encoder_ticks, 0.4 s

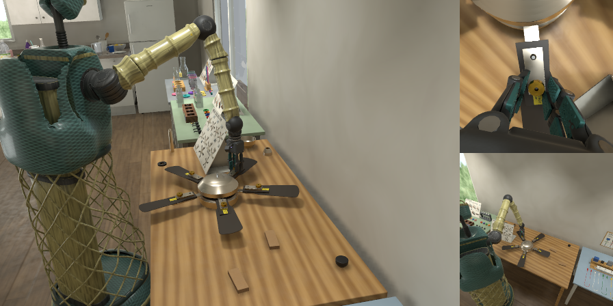R joints 123 30 -36 113 -110 17 -91, 435 -651 859, 0 0 -100, 37 93 0, 35. Torso joints 784. Base. Camera -1208 -1509 1708, 81 44 -39, 46 -89 -4
3445,2384,1642,3337,799,2243,1018,35,784,0,0,2048

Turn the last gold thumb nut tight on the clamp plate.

3480,2427,1662,3335,676,2196,763,14,784,0,0,2048
